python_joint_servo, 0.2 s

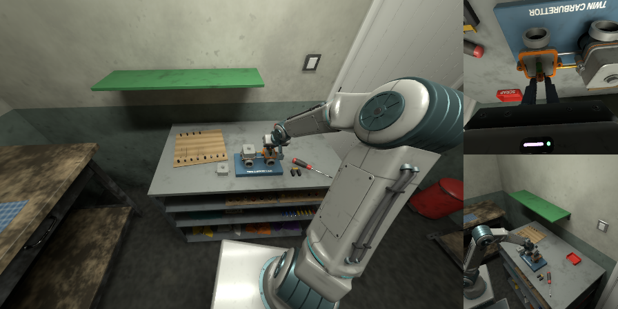R joints 29 24 38 117 -39 17 27, 602 42 131, 49 10 -87, -19 98 1, 15. Torso joints 509. Camera 3 161 672, 69 9 -72, 13 -99 0
arm.servo_j([0.501, 0.421, 0.662, 2.039, -0.674, 0.293, 0.468])
arm.gripper.move(0.015)
torso.move(0.509)

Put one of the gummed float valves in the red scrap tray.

arm.servo_j([0.500, 0.422, 0.662, 2.038, -0.674, 0.293, 0.468])
arm.gripper.move(0.000)
